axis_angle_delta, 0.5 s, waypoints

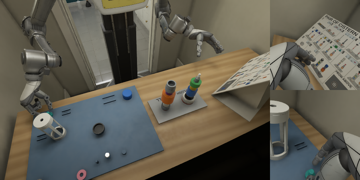R 407 -491 51, 28 19 -94, 56 -83 0, 13, tips 15 30 134, 17 71 135, 7 47 81, -11 43 72. L 399 360 133, 89 -6 -46, -7 -100 0, 104, tips 9 10 133, 25 -112 135, 6 -113 135, -11 -113 131. Base. Camera 845 -191 600, -59 18 -79, 33 94 -3

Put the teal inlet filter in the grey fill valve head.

right position: 0.0 0.1 -0.9; rotation: 0.13 -0.97 -0.19 0.1; gripper: 0.9; thumb: 0.1 0.3 0.0; index: 0.0 -0.4 0.0; middle: -0.1 0.0 0.0; ring: 0.0 0.0 0.0
left position: 0.0 0.0 0.0; index: 0.0 0.0 0.0; middle: 0.0 0.0 0.0
base: 0.0 0.0 0.0
